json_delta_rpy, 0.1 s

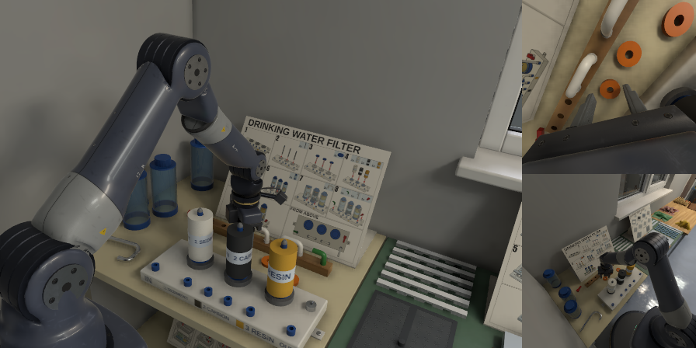R 552 -41 33, -1 0 -100, -64 -77 0, 52. Base. Camera -217 -490 686, 79 42 -45, 50 -87 6

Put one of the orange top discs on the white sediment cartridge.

{"arm": {"position": {"x": -0.9, "y": -0.4, "z": -4.8}}}
